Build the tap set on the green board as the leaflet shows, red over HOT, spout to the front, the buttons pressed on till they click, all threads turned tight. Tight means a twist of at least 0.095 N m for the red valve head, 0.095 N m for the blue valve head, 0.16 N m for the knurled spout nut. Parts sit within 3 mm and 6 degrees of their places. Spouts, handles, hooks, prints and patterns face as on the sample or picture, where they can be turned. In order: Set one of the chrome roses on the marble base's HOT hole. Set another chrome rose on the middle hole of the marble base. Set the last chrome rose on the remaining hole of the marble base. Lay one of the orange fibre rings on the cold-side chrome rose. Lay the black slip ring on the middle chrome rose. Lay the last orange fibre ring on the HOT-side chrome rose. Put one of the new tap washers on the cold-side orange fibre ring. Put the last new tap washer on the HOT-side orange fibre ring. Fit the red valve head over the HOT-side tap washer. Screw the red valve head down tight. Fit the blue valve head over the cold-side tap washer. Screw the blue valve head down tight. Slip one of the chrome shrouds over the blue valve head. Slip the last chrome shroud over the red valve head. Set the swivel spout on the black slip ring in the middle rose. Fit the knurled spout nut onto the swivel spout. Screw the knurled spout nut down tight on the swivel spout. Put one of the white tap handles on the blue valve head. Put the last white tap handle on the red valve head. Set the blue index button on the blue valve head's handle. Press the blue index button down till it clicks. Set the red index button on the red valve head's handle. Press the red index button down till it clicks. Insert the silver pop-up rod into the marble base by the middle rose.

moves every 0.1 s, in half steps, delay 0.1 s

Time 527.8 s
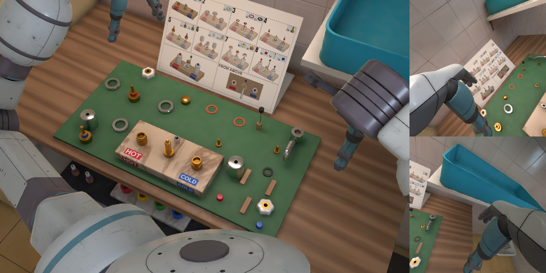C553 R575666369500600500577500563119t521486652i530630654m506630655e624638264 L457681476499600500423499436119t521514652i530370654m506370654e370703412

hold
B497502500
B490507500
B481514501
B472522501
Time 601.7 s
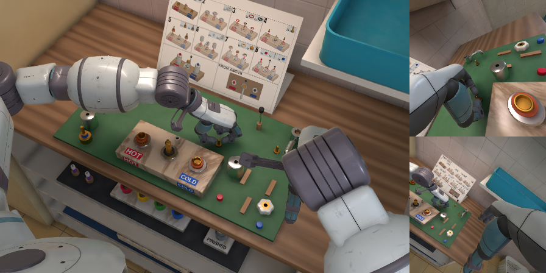C553 R543669351500600500540500591119t521486652i530630654m506630655e580660231 L510756435500600500400500491001t524458633i527428635m509446593e369700438

Lt500497500i501505500
Lt500501500i500501500
Lt500499499i500502498m500500498
Lt501497498i501503497m500501496
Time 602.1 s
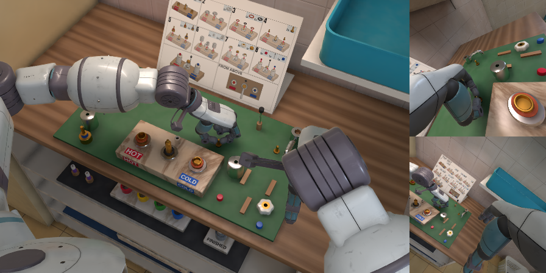C553 R543669351500600500540500591119t521486652i530630654m506630655e580660231 L510756435500600500400500491000t524456633i528431636m509446593e369700438

Lt501495497i501504497
Lt501496498m500500496
L500498500t500495499i500504499m500500496
L500488500m500500496
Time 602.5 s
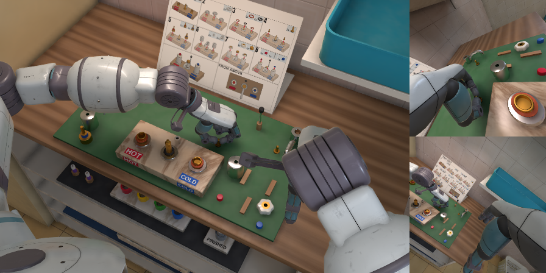C553 R543669351500600500540500591119t521486652i530630654m506630655e580660231 L510756435500600500400500491000t524455632i528432634m509446589e369700438

L499476498t501496499m500500496
L495458494t501495498i501505498m500500496
L489446483
L473442462500498500500m500500496e481478495
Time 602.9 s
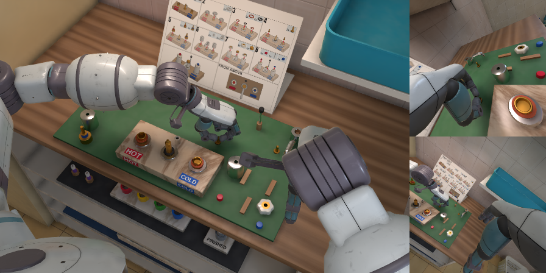C553 R543669351500600500540500591119t521486652i530630654m506630655e580660231 L509750434500600500400500491000t524455633i527432635m509446584e368698438

L458450441e467474491
L449458430498498501500
L447466427498498501500i501505497m500499498
L453478435498498501500
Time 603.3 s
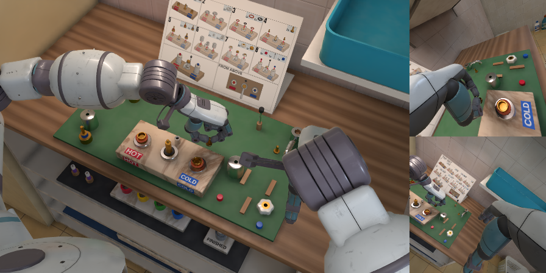C553 R543669350500600500540500591119t521486652i530630654m506630655e580659231 L500739422500600500401500489000t524455633i528432635m509446580e360694436

L463490447
L480504470498498501500
L491516489
L499514498
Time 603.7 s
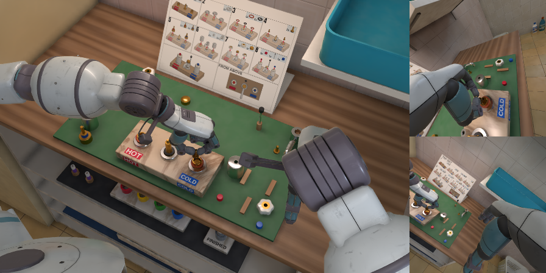C553 R543669350500600500540500591119t521486652i530630654m506630655e580659231 L494738413500600500401500488000t524455633i528432635m509445579e355694435

hold
hold
hold
L502500499500500497500
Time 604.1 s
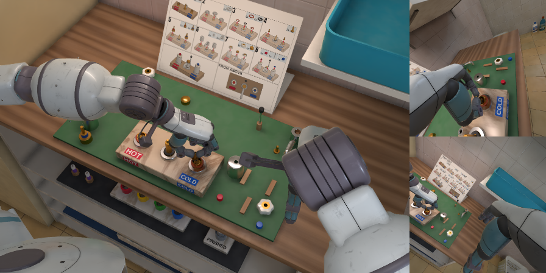C553 R543669351500600500540500591119t521486652i530630654m506630655e580659231 L494739413500600500401500488000t524455633i528432635m509445579e356694435

L504502499502500496500
L504504499502500496500
L504504499500500494500
L503506500
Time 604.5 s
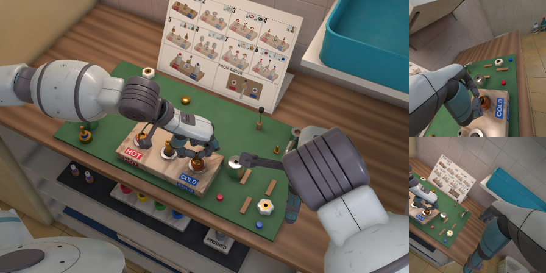C553 R543669351500600500540500591119t521486652i530630654m506630655e580659231 L495740413503600500401503488000t524455633i528432635m509445579e355694435

L502508499
L500514500
L500516500
L500514500
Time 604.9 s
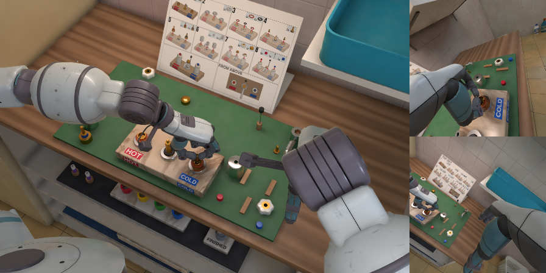C553 R543669351500600500540500591119t521486652i530630654m506630655e580659231 L495742412504600500401504488000t524455633i528432635m509445579e354695434

L500508500
L500504500
hold
hold
